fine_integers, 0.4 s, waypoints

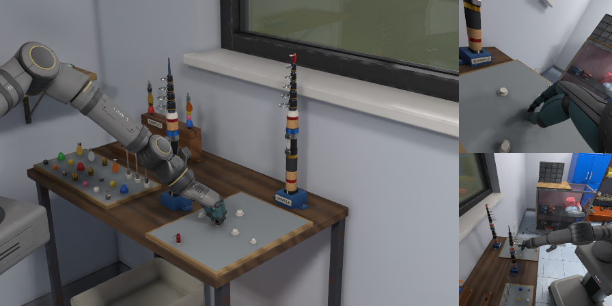R 516 -287 30, 37 -7 -93, -18 -98 0, 1, tips 13 30 105, 13 50 106, 5 37 56. Base. Camera -677 -905 748, 83 41 -38, 43 -90 -2
51589,-28662,2953,30351,-2814,5950,62,1302,3012,10462,1349,4974,10553,521,3694,5640,0,0,0

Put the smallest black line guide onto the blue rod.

51225,-27325,16953,30414,-2498,6009,39,1366,3483,10282,1425,4474,10408,514,3684,5604,-9,13,0
